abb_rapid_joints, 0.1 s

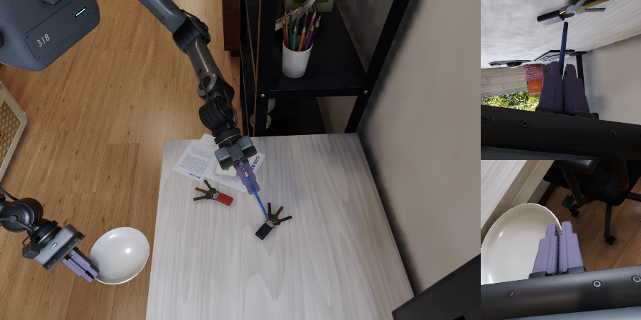R joints 10 84 -85 123 52 -36 -96, 358 -431 2, 81 -16 -56, -35 -90 -26, 6. L joints 42 9 -57 80 -14 -38 30, 646 -116 102, 70 -52 -49, 69 68 26, 6. Torso joints 571. Base. Camera 789 -534 809, -23 55 -80, 92 39 0
T_ROB_R: MoveAbsJ [10.2,84.2,-84.7,122.9,51.9,-36.4,-95.8], vmax, fine, tool0;
T_ROB_R: g_MoveTo 5.7;
T_ROB_L: MoveAbsJ [41.9,9.3,-56.9,80.4,-14.3,-38.4,30.1], vmax, fine, tool0;
T_ROB_L: g_MoveTo 6.1;
Set_torso [571.3];
Set_base [0.0,0.0,0.0];

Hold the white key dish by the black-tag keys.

T_ROB_R: MoveAbsJ [10.1,84.3,-84.7,123.0,52.1,-36.2,-95.7], vmax, fine, tool0;
T_ROB_R: g_MoveTo 0.0;
T_ROB_L: g_MoveTo 0.0;
Set_base [0.1,0.0,0.0];
